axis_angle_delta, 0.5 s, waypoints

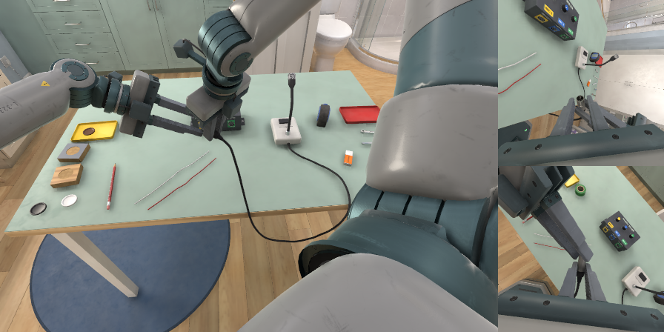R 508 -328 1001, 39 -8 -92, 8 -99 12, 18. L 541 -317 1009, -43 -73 -53, -6 -57 82, 30. Camera 112 -58 1398, 48 -47 -74, -70 -71 0

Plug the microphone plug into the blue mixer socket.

right position: 0.3 -0.3 -0.5; rotation: 0.18 0.16 -0.97 1.5; gripper: 0.0
left position: 1.7 3.8 2.5
